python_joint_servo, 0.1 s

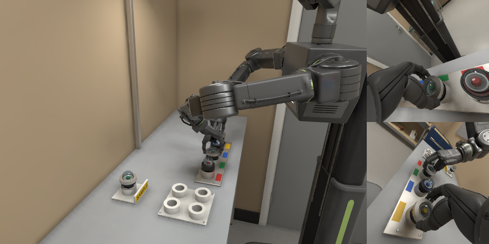R joints 77 73 -112 129 66 -31 -4, 352 -189 71, -1 -1 -100, 43 90 -2, 51, tips 12 7 105, 20 69 105, 5 70 105, -9 35 47, -18 35 42. L joints 81 14 -109 84 123 -71 -101, 380 -13 70, -1 0 -100, 94 34 -1, 51, tips 13 -8 104, 21 -71 106, 5 -71 105, -8 -35 47, -18 -34 44. Torso joints 806. Base. Camera 376 892 547, 13 -92 -37, -99 -14 1
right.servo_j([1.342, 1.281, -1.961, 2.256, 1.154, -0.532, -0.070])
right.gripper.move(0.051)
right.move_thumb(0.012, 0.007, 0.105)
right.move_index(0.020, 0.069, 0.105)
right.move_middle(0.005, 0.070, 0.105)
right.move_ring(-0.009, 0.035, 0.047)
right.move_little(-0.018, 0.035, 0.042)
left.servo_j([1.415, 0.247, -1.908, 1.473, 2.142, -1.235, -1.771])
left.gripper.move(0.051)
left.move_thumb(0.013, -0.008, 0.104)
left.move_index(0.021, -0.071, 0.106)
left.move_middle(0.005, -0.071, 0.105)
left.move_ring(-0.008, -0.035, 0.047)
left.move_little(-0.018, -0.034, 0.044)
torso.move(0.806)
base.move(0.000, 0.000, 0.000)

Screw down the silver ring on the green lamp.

right.servo_j([1.049, 1.292, -1.731, 2.391, 0.452, -0.776, 0.894])
right.gripper.move(0.036)
right.move_thumb(0.014, 0.023, 0.103)
right.move_index(0.020, 0.063, 0.105)
right.move_middle(0.005, 0.063, 0.104)
right.move_ring(-0.009, 0.036, 0.047)
left.servo_j([1.414, 0.244, -1.910, 1.467, 2.142, -1.237, -1.772])
left.gripper.move(0.036)
left.move_thumb(0.013, -0.023, 0.103)
left.move_index(0.019, -0.062, 0.105)
left.move_middle(0.005, -0.063, 0.104)
torso.move(0.805)
